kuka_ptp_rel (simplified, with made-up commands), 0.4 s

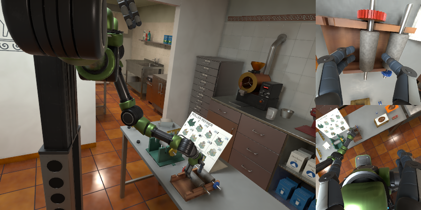R joints 90 102 135 -21 81 -13, 181 -247 1694, 43 0 -90, -2 -100 -1, 126, tips 0 -75 146, 12 74 147, -12 74 147. L joints -32 20 61 -47 -56 -109, 600 -6 922, 16 6 -99, 92 34 17, 62, tips 0 40 146, 12 -39 147, -12 -39 147. Torso joints 823. Base. Camera 158 -865 1666, 19 92 -34, 98 -16 10

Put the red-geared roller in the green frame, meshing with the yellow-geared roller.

R: PTP_REL {A1 0.36, A2 0.04, A3 0.00, A4 0.23, A5 -0.14, A6 -0.28}
L: PTP_REL {A1 0.32, A2 2.17, A3 -7.05, A4 -2.91, A5 3.37, A6 4.55}
L: GRIP(60.2)
L: SET_thumb({thumb_x 0.0, thumb_y -2.0, thumb_z 0.0})
L: SET_index({index_x 0.0, index_y 1.4, index_z 0.0})
L: SET_middle({middle_x 0.0, middle_y 1.4, middle_z 0.0})
